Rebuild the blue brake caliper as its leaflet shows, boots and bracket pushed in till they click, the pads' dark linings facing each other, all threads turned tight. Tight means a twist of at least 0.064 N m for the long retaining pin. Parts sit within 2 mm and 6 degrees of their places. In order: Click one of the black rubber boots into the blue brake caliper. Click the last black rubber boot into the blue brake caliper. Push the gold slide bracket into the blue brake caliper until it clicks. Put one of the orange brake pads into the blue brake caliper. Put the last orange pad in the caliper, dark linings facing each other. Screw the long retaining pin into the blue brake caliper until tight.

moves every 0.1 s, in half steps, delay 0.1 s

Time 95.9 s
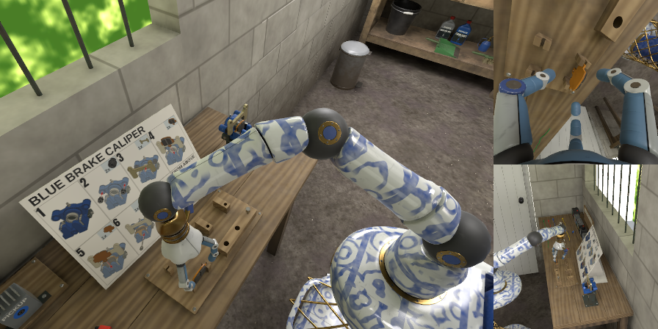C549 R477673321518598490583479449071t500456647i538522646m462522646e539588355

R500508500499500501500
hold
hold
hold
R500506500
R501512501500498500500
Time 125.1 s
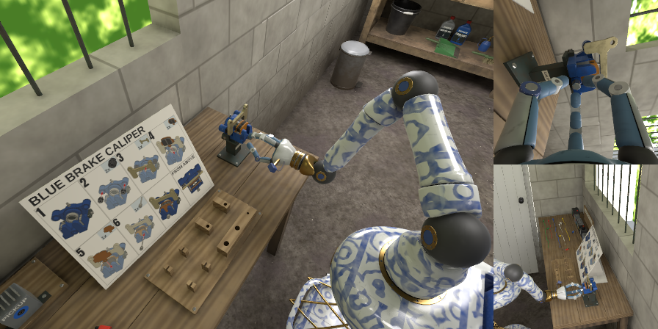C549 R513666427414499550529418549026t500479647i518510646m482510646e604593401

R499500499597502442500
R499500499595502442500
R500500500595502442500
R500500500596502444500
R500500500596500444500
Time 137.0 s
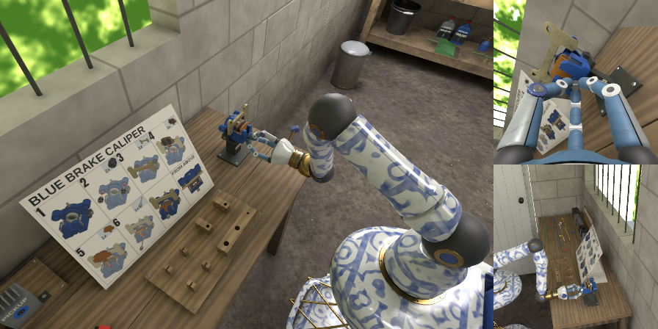C549 R512666428414500551500600499008t500487647i511506647m490505647e548590370

R501500499460500523500
R501500499423500544500t500515492i482490488m518489488
R501500501405500555500
R501500501404500556500
R500500500403500558500e560484543
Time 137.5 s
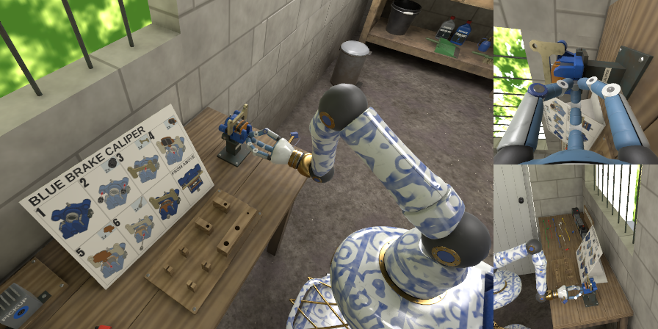C549 R512666428414500551474586456007t500488646i510506646m491505646e555587376

R500500500401498556500
R501500501401498556500
R501502501403498558500
R500502500403500558500
R501502499401500556500
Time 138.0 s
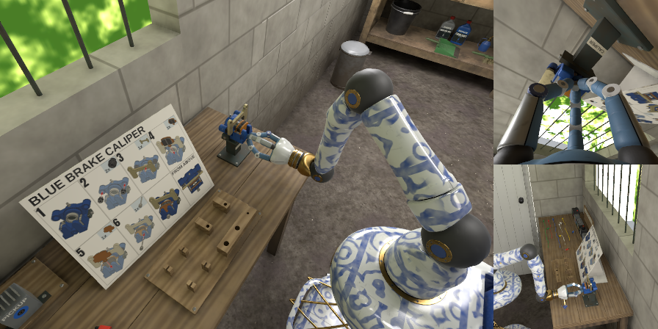C549 R512665428414500551449499414007t500488646i510506646m490505647e570585386

R501502499401498556500
R501502499403498558500i483489488m519489487e564510533
R501502499403498558500
R501502499403498558500
R501502499403498558500
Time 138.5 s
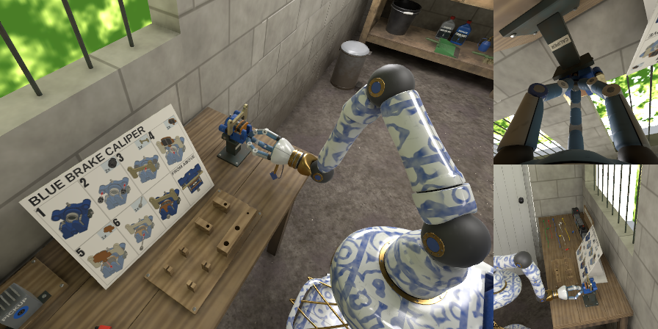C549 R512665428414499551476412458007t500488646i510506646m491505647e585587394

R501502499404498556500
R501502499403498558500
R501500499403498558500
R501500499403498558500e569534519
R500500497404500556500
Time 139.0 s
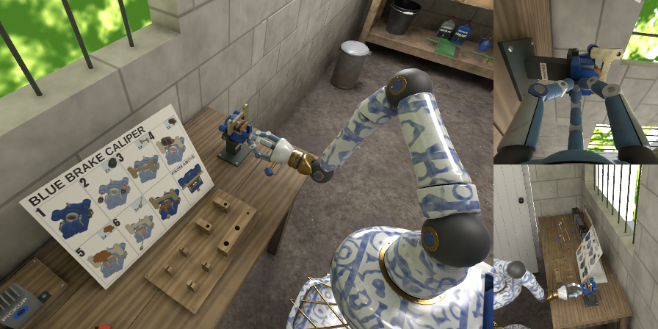C549 R512665428414499551527414544007t500488646i511506646m491506647e601592400

R503500497403500558500
R503500497404498559500
R501500499404498559500
R501500499403500558500
R503500497403500558500
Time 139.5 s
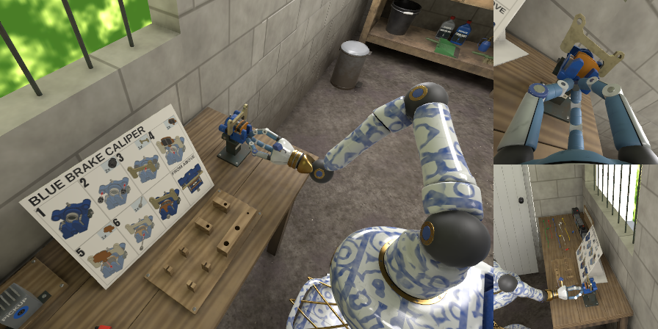C549 R512665428414500551551502586007t500488646i511506646m491506646e618604403

R503500497404500559500
R501500499404500559500
R503500500409500553500
R504500498444498533500
R503500500480500514500
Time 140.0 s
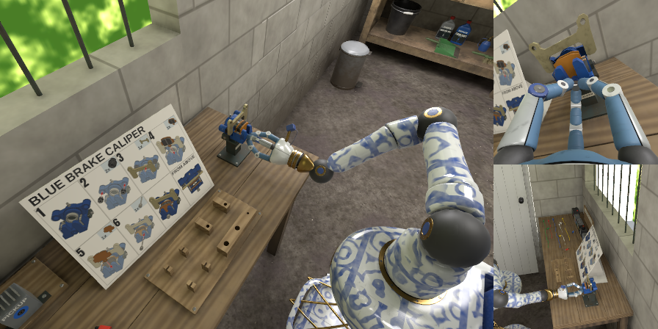C549 R511665428414501552526586543007t500488646i511506646m491506646e634622402

R503500500497500503500i483488488m518487487
hold
hold
R503500500474500514500
R503500500448500531500
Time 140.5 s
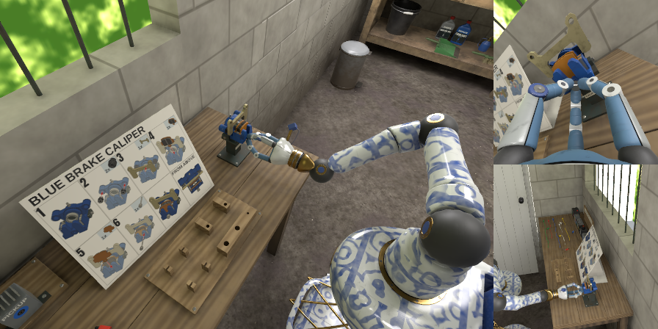C549 R511665428414500551521592535007t500488646i511506646m491505646e636624402

R504500498437500537500
R503500500436502539500
R503500500436502539500
R504500501438500536500i480491488m516486488
R504500501460500523500
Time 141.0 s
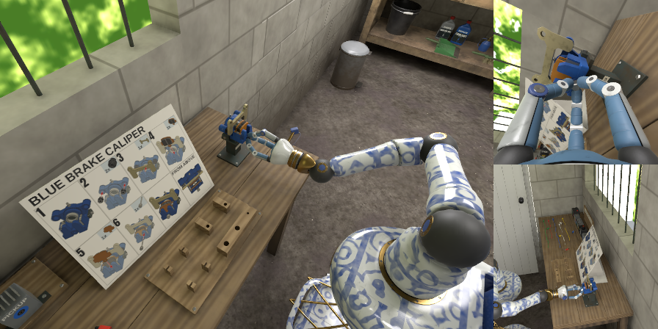C549 R511665428414500551489598481007t500488646i513504646m493507646e643640397

Ri478493488m514484488
R504502501
hold
R504502501497500500500i478494487m513483488
R504502501486500506500
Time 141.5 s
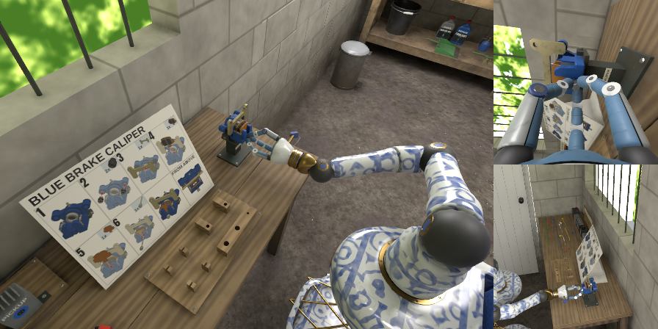C549 R511665428414500551480591465008t500488646i513504647m493507646e645645395

R504502501477500514500
R504502501482502511500i477495487m513481488
hold
Rt501514493i476497487m512480488
Rt501515493m511479487
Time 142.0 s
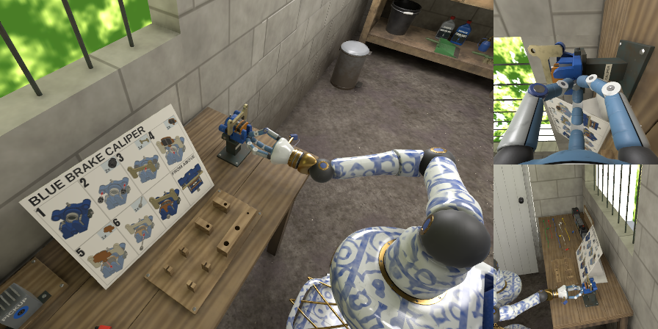C549 R511665428414500551474585455008t500487647i513503646m493508646e645649393

Rt501511495i483494491m512487491
Rt500504498i494499497m503494497
Rt500500499i501500500m499500500
Rt500499500i501501500m499500500
R503502500t500499499i502501500m499500499
Rt500498499i503502500m499500499
Rt500495499i505504500m495502499
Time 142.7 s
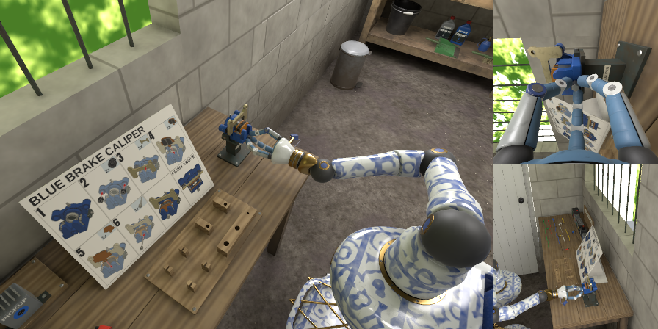C549 R512665428414500551473585455014t500485647i515504646m490510647e646649393

Rt500489500i508507500m487504499
Rt500489500i508508500m486504499
Rm490503500
Rt500497500i503504500
hold
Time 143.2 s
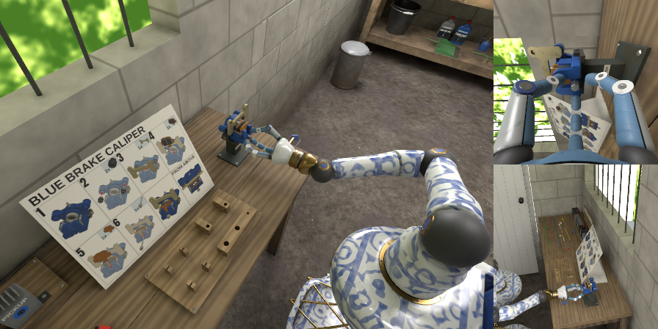C549 R512665428414501551473585455038t500473646i524513646m476514646e646649393

hold
R501500499m500499500
R503500497
R505500497
R507500495
R512498492
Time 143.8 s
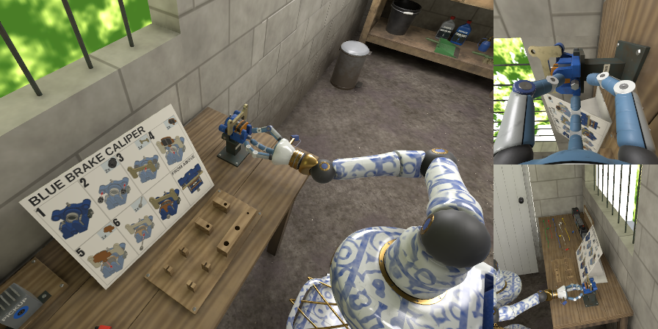C549 R513665428414501551473585455040t500472646i524514646m476514646e646649393

R518498489
R527494484
R534488480
R537482477
R534480480
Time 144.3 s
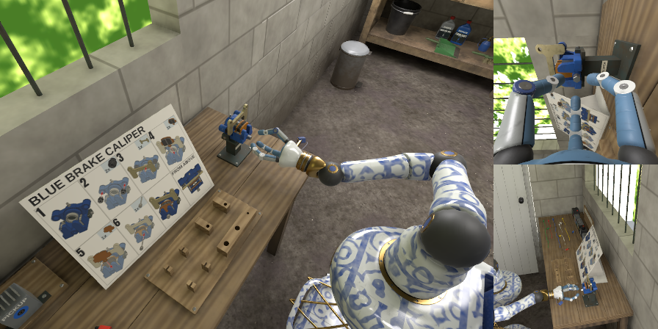C549 R519664424414501551473585455040t500472646i524514646m476514646e653648390

R526482486e526478489
R516488491e517484493
Re508494497
R501498499
hold
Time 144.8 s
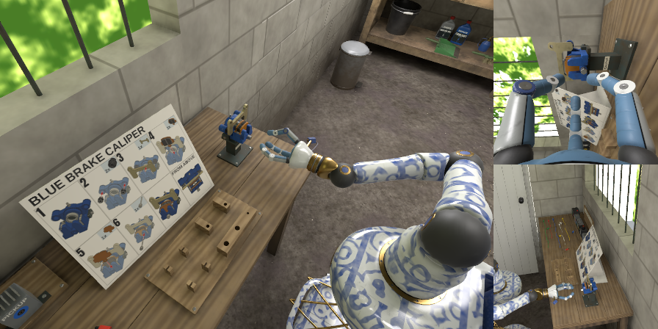C549 R525660420414501551473585455040t500472646i524514646m476514646e659644387

hold
R500500500
hold
hold
hold
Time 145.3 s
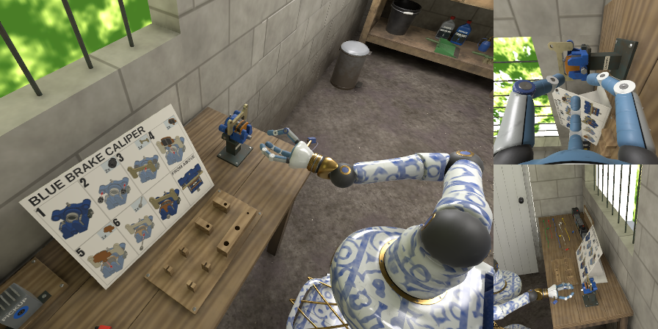C549 R525660420414501551473585455040t500472646i524514646m476514646e659644387

hold
hold
hold
hold
hold
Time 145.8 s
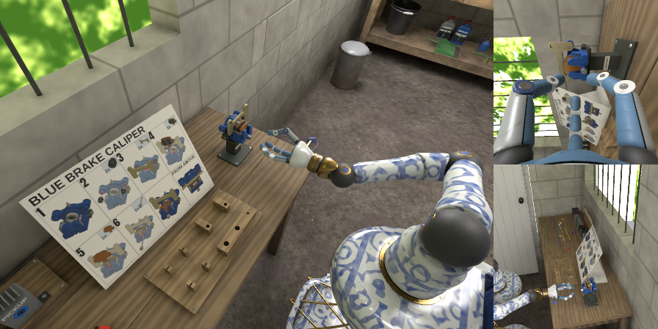C549 R525660420414501551473585455040t500472646i524514646m476514646e659644387

done
